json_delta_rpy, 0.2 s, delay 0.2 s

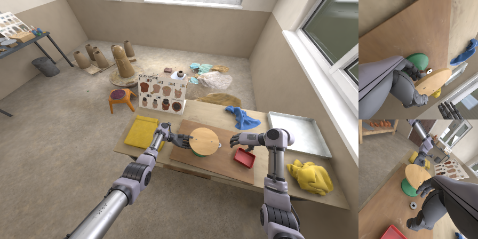R 534 -307 961, 0 0 -100, 26 97 0, 68, tips 15 5 124, 24 88 125, 5 88 125, -15 89 122, -37 88 109. L 581 -28 893, -1 -98 21, -9 21 97, 46, tips 15 -16 124, 23 -77 125, 5 -77 125, -14 -78 122, -36 -83 110. Base. Camera 230 10 1643, 55 8 -83, 14 -99 0

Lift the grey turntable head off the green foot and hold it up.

{"left": {"position": {"x": -0.1, "y": -9.6, "z": -0.2}, "grip": 0.36, "thumb": {"thumb_x": -0.5, "thumb_y": -1.2, "thumb_z": 0.0}, "index": {"index_x": -0.3, "index_y": 2.5, "index_z": 0.0}, "middle": {"middle_x": 0.0, "middle_y": 3.0, "middle_z": 0.0}, "ring": {"ring_x": 0.3, "ring_y": 2.9, "ring_z": 0.0}}}
